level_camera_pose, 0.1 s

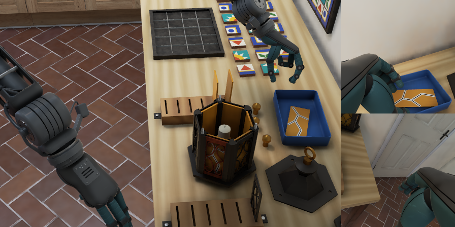R -126 747 511, 1 100 0, 77 -1 -63, 96, tips 15 -12 123, 21 106 124, 4 106 125, -13 107 122. L 322 822 1010, -1 88 -48, -100 0 2, 38, tips 15 -20 124, 24 -74 125, 6 -73 125, -10 -41 66. Base. Camera 1752, 0 69 72, 100 0 0
R469687378501600500577499437096t500500500i500500500m500500500r500500500 L580705503499588452400500502038t500500500i500500500m500500500r500500500 B500500500

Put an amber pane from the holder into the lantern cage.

L569700502501594465400501499038
